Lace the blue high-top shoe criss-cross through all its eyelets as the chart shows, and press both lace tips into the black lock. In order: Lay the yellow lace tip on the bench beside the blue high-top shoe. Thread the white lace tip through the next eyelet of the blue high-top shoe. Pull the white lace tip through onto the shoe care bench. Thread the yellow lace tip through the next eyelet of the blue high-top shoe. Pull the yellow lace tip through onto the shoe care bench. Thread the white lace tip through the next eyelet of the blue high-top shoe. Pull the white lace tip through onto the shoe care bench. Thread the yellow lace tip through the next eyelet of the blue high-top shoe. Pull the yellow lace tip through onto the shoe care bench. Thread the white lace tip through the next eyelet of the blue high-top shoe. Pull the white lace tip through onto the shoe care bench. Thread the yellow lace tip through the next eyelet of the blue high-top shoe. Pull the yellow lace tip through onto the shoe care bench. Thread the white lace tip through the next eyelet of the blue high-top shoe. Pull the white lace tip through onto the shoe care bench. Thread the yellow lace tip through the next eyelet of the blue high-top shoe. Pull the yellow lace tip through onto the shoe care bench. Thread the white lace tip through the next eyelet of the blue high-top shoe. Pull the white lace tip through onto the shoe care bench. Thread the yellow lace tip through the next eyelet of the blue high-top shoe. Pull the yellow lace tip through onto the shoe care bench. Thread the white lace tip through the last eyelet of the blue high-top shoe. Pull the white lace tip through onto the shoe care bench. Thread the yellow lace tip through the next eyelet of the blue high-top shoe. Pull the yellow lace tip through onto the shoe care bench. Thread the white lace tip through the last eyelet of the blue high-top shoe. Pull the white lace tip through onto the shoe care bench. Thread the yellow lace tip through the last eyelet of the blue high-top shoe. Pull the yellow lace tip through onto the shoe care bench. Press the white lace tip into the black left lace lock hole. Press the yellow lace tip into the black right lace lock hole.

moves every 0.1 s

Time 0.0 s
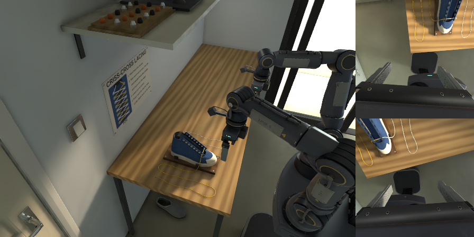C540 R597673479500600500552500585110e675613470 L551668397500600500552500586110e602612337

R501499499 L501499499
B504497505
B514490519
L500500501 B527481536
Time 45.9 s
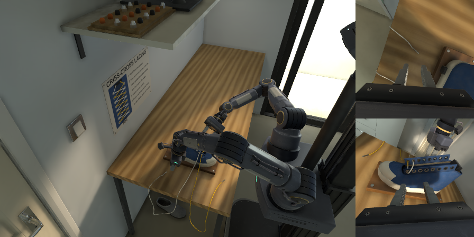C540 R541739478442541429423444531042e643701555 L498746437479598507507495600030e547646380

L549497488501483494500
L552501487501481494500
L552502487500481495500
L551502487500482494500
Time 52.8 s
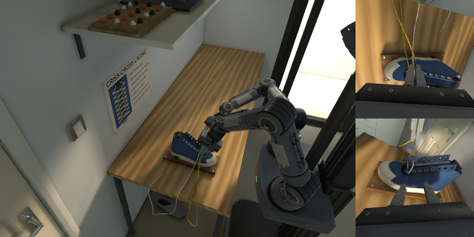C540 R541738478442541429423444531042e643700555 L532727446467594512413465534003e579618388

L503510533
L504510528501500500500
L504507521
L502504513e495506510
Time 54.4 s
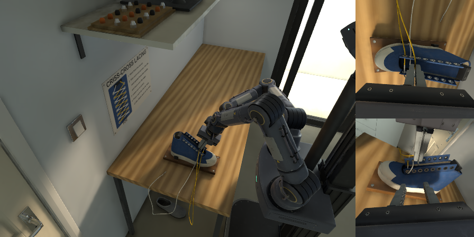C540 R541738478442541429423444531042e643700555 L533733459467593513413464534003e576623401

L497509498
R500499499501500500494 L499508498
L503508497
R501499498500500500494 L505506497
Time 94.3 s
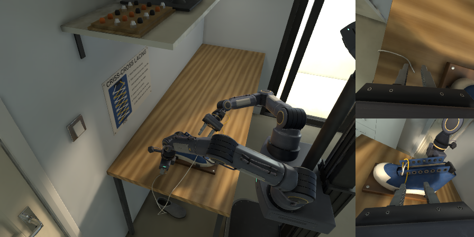C540 R538735479443542429422445530043e643718551 L482756440478597508517496598030e542657388

L493481500497500492500
L492483500496500489500
L492488500496499489500
L493491501497499490500
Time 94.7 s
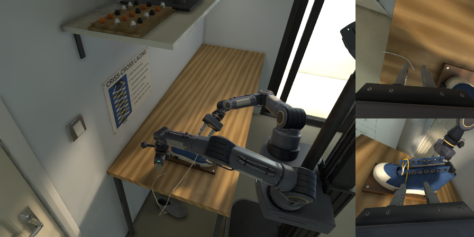C540 R538735479443542429422445530043e643718551 L479749441492600503516499599030e540663391

L495494500497500492500
L497496500498500495500
hold
hold
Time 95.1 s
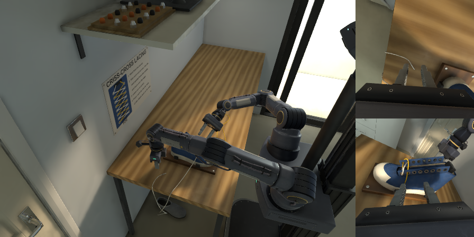C540 R538735479443542429422445530043e643718551 L477747441500600500516500599030e539670396

hold
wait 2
L502501498500498500494
L502504497500494500500
L503508496500489500500
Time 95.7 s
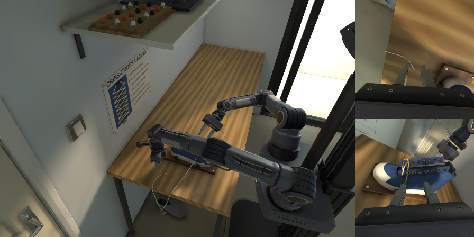C540 R538735479443542429422445530043e643718551 L477748441500600499512501599030e539669396

L504512495500485500500
L505514495500482500494
L505514494501481500500
L505514495501481500500e497505493
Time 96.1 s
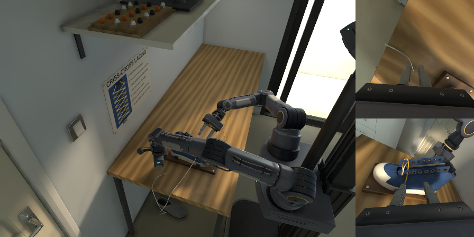C540 R538735479443541429422445530043e643718551 L479754439500600500488500599018e539670395

L505514494500482500500e498505495
L505515495500483500500
L504514496500485500500
L503513497500490500500
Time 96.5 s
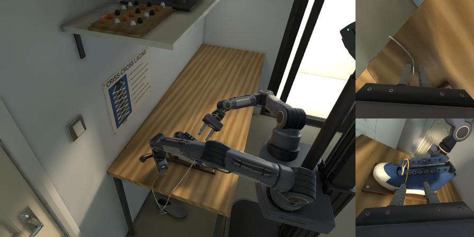C540 R538735479443542429422445530043e643718551 L480760437500600500464500593018e538671394

L502511498500495500500
L502507498
L501504499501499500500
hold
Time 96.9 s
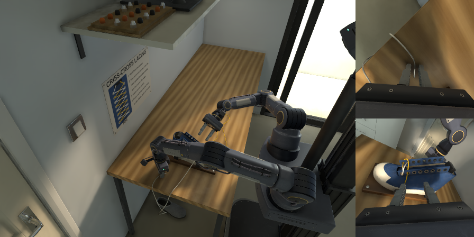C540 R538735479443542429422445530043e643718551 L481764437500600500460500592018e538672394

hold
hold
L501499499500500500494
hold
hold
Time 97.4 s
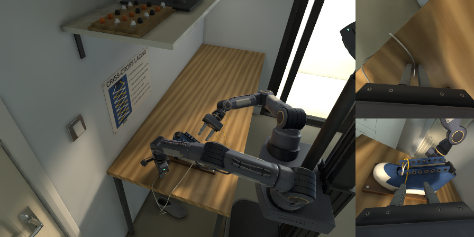C540 R538735479443542429422445530043e643718551 L481764437501600500460500591012e538673394

L501499499500500501496
hold
L500499499500500500497
hold
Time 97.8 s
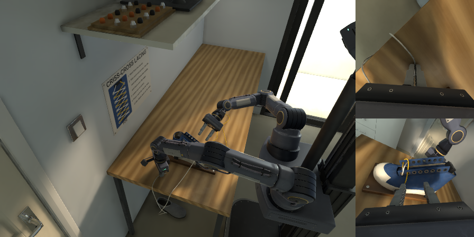C540 R538735479443542429422445530043e643718551 L481764437500600500459500591003e538672394

L501500499
hold
hold
L501500499500500500504
hold
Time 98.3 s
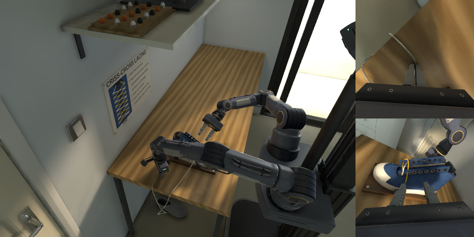C540 R538735479443542429422445530043e643718551 L481764437500600500459500591003e538672394

hold
hold
hold
hold
hold
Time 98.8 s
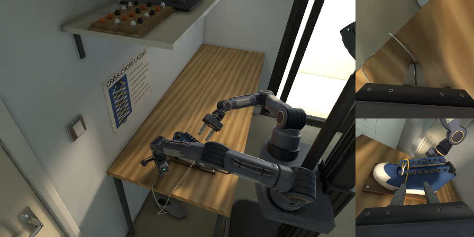C540 R538735479443542429422445530043e643718551 L481764437500600500459500591003e538672394

hold
hold
L501494499
L502487499
L504476500501498501500
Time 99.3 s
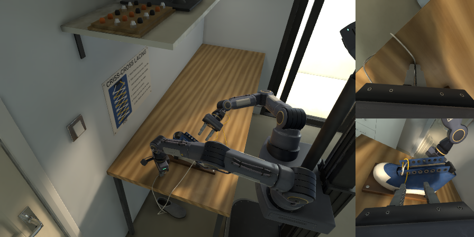C540 R538735479443542429422445530043e643718551 L481762437500600500459500591003e538671393

L509468500501496502500
L517465500502493503500
L525468500504490503500
L532473500505486504500
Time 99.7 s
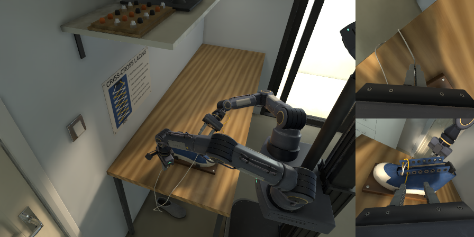C540 R538735479443541429422445530043e643718551 L487749437496600503451496587003e543656389

L537476500506483506500
L541477501506482506500
L541477500506482506500
L540478500506482505500e531463493
